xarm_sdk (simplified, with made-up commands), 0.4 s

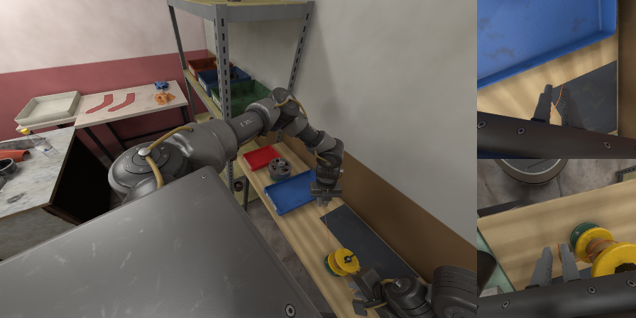R 425 -106 884, 9 14 -99, 12 98 15, 15. L 592 139 882, 10 -25 -96, 72 -65 25, 15. Base. Camera 94 66 1532, 38 57 -73, 83 -55 0
right.set_servo_cartesian([424.6, -105.5, 884.4, 171.1, 4.0, 172.2])
right.set_gripper_position(116)
left.set_servo_cartesian([591.6, 139.1, 882.5, 165.6, 6.6, 46.2])
left.set_gripper_position(115)
base.move(0.0, 0.0, 0.0)

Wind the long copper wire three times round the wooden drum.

right.set_servo_cartesian([417.0, -117.3, 932.4, 171.0, 4.0, 172.3])
right.set_gripper_position(235)
left.set_servo_cartesian([581.7, 161.6, 932.5, 165.6, 6.7, 46.1])
left.set_gripper_position(231)
base.move(0.1, 0.0, 0.1)
